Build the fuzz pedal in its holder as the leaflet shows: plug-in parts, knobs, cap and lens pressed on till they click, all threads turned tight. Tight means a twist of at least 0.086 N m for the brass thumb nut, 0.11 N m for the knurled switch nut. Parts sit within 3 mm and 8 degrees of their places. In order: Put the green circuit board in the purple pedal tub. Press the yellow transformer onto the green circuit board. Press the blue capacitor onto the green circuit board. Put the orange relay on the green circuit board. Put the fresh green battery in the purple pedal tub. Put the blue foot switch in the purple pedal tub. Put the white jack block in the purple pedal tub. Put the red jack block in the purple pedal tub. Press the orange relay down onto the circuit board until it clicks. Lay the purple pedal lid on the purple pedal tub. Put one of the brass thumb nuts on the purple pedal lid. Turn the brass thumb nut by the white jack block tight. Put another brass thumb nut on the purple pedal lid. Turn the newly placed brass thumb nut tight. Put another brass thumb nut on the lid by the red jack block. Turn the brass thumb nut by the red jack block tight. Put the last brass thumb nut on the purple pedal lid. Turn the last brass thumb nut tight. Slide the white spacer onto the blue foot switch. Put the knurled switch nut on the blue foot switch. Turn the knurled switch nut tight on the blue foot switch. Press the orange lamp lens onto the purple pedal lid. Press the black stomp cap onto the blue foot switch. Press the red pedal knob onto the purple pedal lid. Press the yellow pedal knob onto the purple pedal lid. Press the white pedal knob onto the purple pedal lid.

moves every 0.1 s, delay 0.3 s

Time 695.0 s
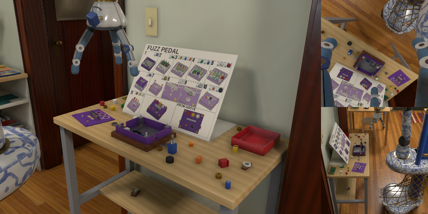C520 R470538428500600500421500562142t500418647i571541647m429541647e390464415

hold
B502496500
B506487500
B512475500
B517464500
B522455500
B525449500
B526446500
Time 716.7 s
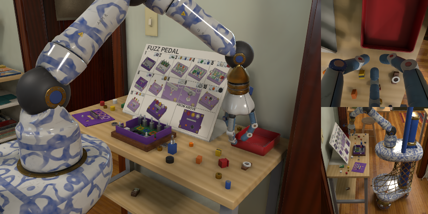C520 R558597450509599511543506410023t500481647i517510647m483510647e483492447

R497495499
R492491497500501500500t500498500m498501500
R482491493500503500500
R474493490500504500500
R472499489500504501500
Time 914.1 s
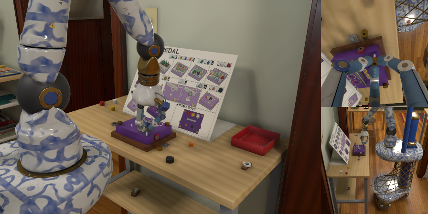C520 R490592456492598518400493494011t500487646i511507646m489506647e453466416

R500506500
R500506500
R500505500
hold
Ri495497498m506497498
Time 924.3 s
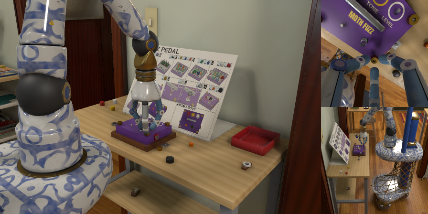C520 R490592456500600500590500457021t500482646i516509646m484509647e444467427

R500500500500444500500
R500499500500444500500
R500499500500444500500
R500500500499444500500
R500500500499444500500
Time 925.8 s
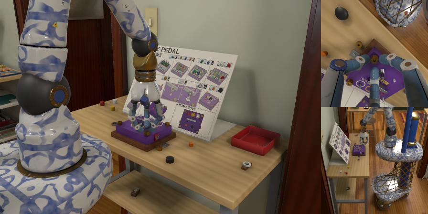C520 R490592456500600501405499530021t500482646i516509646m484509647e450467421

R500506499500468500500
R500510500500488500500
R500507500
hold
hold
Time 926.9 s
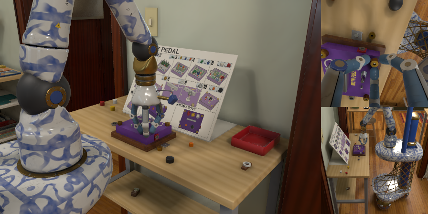C520 R490595456500600501413500450020t500482646i516509646m484509647e452467422

Rt500505497i494496496m508495495
R500500500500504500500t500507496i491495494m511493493
R500500500500524500500t500508496i491495495
R500500500500545500500e496500506
R500499500500554500500i490495495m511494494
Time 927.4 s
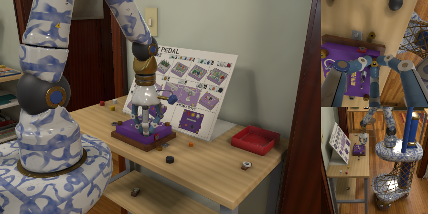C520 R490595456500600501412500452010t500487646i511506645m489506646e452467422

R500499500500556500500t500509496i488495494m512492493
R500499500500556500500t500510495i486494493m513491492
R500499500500556501500t500511495i486494492m514491491
R500500500500556501500
R500500500500556500500
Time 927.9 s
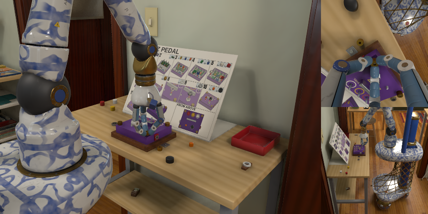C520 R490595456501600501406500535009t500487646i511506645m490507646e451467424

R500499500500557500500
R500499500500557500500
R500499500500556500500e493501507
R500499500500556500500
R500500500500556500500
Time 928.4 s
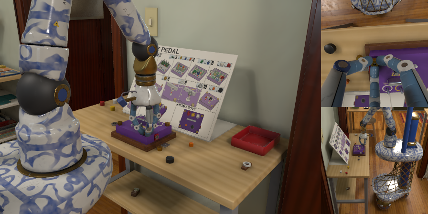C520 R490595456500600500496500600009t500487646i511506645m490507646e449468426

R500499500500556500500
R500499500500556500500
R500500500500556500500
R500499500500556500500
R500499500500556500500t500510494i486495492m513490491e491503509
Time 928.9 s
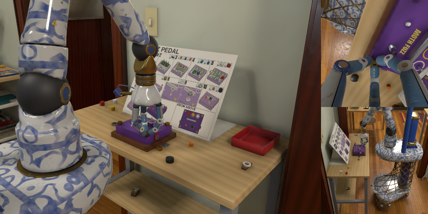C520 R490595456500600500579500562009t500487646i511506645m490507646e446468429

R500499500500556500500
R500499500500556500500
R500499500500556500500
R500499500500556499500e487505515
R500499500500556499500
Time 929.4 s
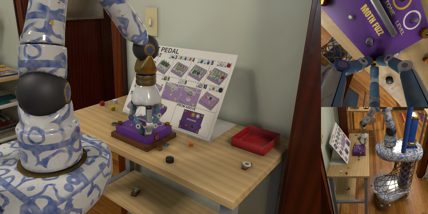C520 R490595456499600500592500462009t500487645i511506645m489506646e443470434

R500499500500556500500
R500499500500556500500
R500499500500556500500
R500499500500556500500
R500499500500552500500
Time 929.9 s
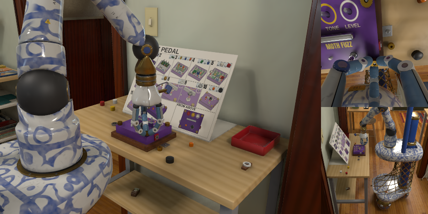C520 R490595456500600500501500400009t500487645i511507645m489505646e435474444

R500499500500532500500i487493492m515492491
R500499500500511500500
R500499500500502500500t500508496i489494494m513494493
Rt500506497i492495496m510495495
Rt500505498i494496497m508496496
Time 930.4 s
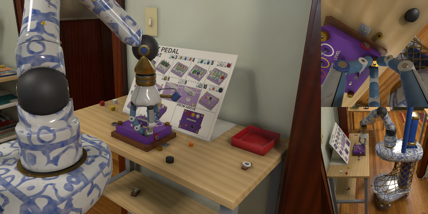C520 R490595456500600500435500424009t500487645i511507645m489505646e429479452

Rt500502499i497499499m503498499
Rt500500499i500500499m499500500
Rt500499500i501501500
Rt500498499m499501499
Rt500498500i501501500m499501500
Rm499501500
Rt500500501
Rt500499501i501500500m498501500
R500499500i502501500m498501500
R500497499t500498500m498502500
R500493499
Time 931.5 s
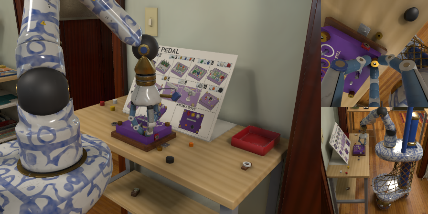C520 R490595456500600500435500424016t500484646i513508646m486507646e428479452

R500491500500496500500t500499500
R500494500500476500500
R501498500500455500500
R501500500500446500500
R500500500500444500500
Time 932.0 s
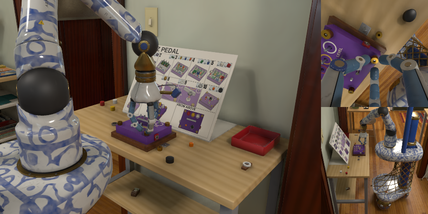C520 R490592456500600501441501420020t500482646i515509646m484509646e427478450

R500499500500444500500
R500499500500444500500
R500500500500444500500
R500500500500444500500
R500499500500444500500
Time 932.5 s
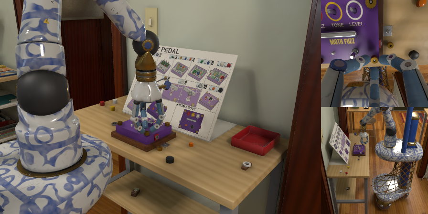C520 R490592456500600500537500407020t500482646i515509646m484509646e436471439

R500499500500445500500
R500500500500445500500
R500500500500444500500
R500500500500444500500
R500500500500444500500
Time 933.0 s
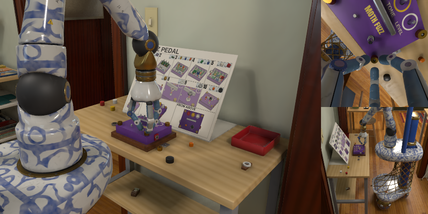C520 R490592456500600500600500497020t500482646i515509646m484509646e443468429

R500500500500444500500
R500499500500444500500
R500499500500444500500
R500500500500444500500
R500500500500444500500
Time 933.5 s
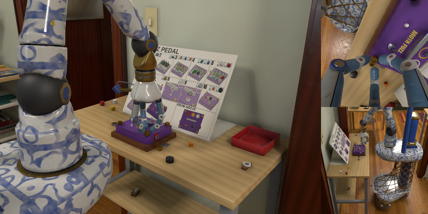C520 R490592456501600500551500586020t500482646i515509646m484509646e446467425

R500500500500444500500
R500500500499444500500
R500500500499444500500
R500500500500444500500e500500499
R500499499500444500500
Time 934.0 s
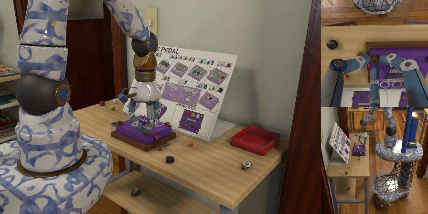C520 R490592456500600500450500587020t500482646i515509646m484509646e448467423

R500499500500444500500
R501500500500444500500
R500500500500444500500
R500501500500447500500
R500506499500467500500
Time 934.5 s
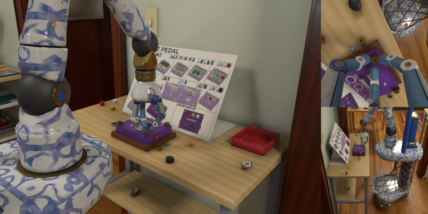C520 R490592456500600500400500510020t500482646i515509646m484509646e449467423

R500510499
R500507500
R500502500500500500500
hold
hold
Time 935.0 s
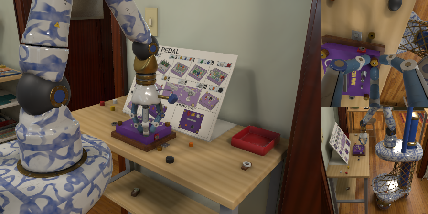C520 R490595456500600500413500451020t500482646i515509646m484509646e451468424

Rt500504500i497498500m504497500
hold
Rt500504500m504497500
Rt500503501i497498501m503498500
Rt500501499i498498499m503498498
Rt500504497i494496496m508496495
Rt500505497i494496496m508495495
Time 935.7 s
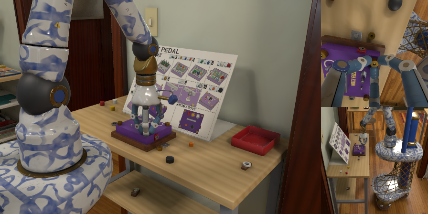C520 R490595456500600500413500451012t500486647i512507647m488507647e451468424

R500500500t500506497i493496496m509495495
R500500500501512500500t500507496i491495495m510494494
R500499500501535500500
R500499500500551500500t500507497m510493494
R500499500499556500500t500509496i489495494m511492493
R500499500500556500500i487494493m513491492e494500507
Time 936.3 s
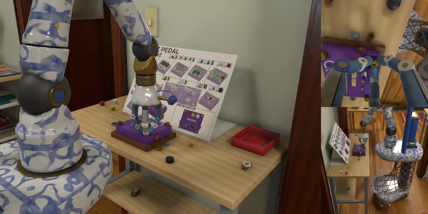C520 R490595456500600501410500457010t500487645i511506645m489507646e451468424

R500499500500556500500t500510495i486493492m514490491
R500499500500556500500
R501500500500556500500
R501499500500556500500
R500499500500556500500
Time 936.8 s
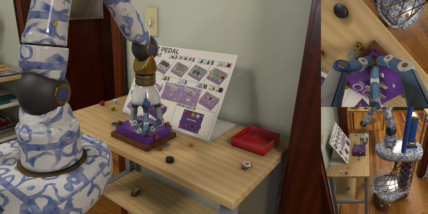C520 R490595456500600501416500554009t500487645i511506645m490507646e449468427

R500499500500557500500m512490492
R500499499500557500500
R500499500500556500500e492502508
R500499500500556501500
R500499499500556500500
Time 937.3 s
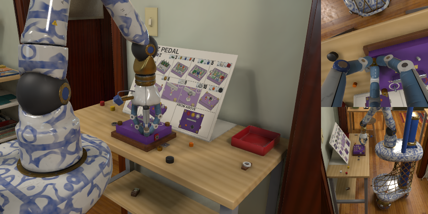C520 R490595456501600500506500600009t500487645i511506645m490507646e447468429

R500499499500556500500
R500499499500556500500e489504512
R500499500500556500500
R500499500500556500500
R500499500500556500500t500511494i487494492m512489491
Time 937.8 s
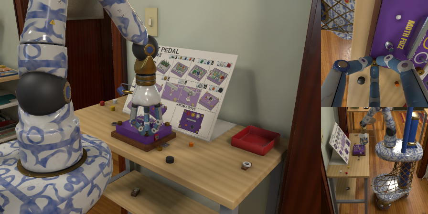C520 R490595456500600500594500534009t500487645i511506645m490506646e442470435

R500499500500556500500e485508518
R500499500500556499500
R500499500500556499500
R499499500500556500500
R500499500500556500500
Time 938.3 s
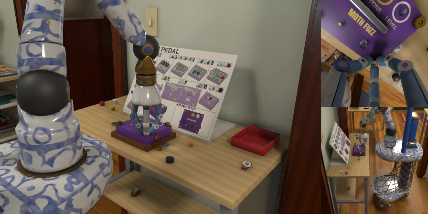C520 R490595456499600500582500443009t500487645i510507645m489506646e436473442

R500499500500556500500
R500499500500556500500e483521526
R500499500500556500500
R500499500500543500500
R500499500500520500500
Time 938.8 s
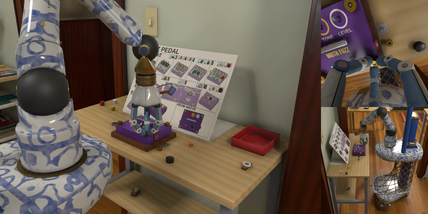C520 R490595456500600500479500402009t500488645i510507645m489506646e425483457

R500499500500505500500i488492493
Rt500507497i493495496m509492495
Ri492495495m509492494
Rt500504498i496497498m505496497
Rt500501500i499500500m501500500
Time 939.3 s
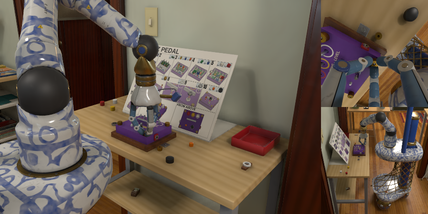C520 R490595456500600500435500424010t500487646i511507645m488506646e422487462

Rt500499500i500501500m499500500
Rt500499499i501501499m499500499
Rt500498499i501501499m498500499
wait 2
Rm499501500
R500499500t500499501i502500501
R500498500t500498501i503501501m499502501
R500496500t500498501
R500492500m499501501
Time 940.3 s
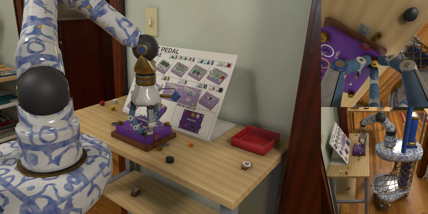C520 R490595456500600500435500424016t500484645i513508645m485508646e422487462

R501492500500488500500
R501496500500467500500
R500499499500452500500
R500499499500447500500
R500499500500447500500t500499500
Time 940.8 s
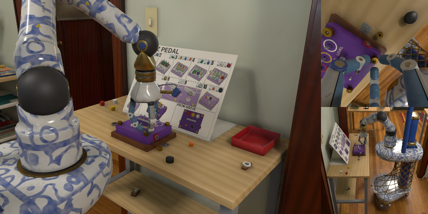C520 R490592456500600500454500411020t500482646i515509646m484509647e423484458

R500500501500447500500
R500500500500447500500
R500499500500447500500e514488479
R500499500500447500500
R500500500500447500500
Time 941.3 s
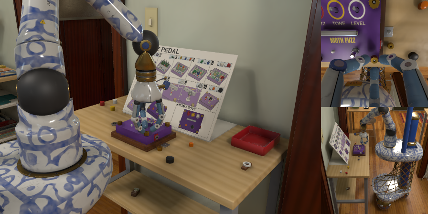C520 R490592456500600500541500409021t500481646i516509646m484509647e430475447

R500500500500447500500
R500500500500447500500
R500500500500447500500
R500500500500447500500
R500499500500448500500
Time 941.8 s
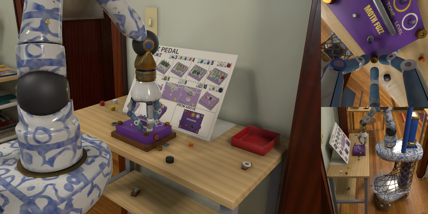C520 R490592456500600500599500486021t500481646i516509646m484509647e438470436

R500499500500448500500
R500500500500447500500e504499495
R500500500500447500500
R500503500500459500500
R500508500500480500500
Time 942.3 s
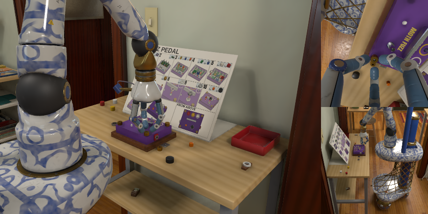C520 R490592456501600500557500582021t500481646i516509646m484509647e443468428

R500509500
R500505500
hold
hold
Rt500502500i499499500m503498500
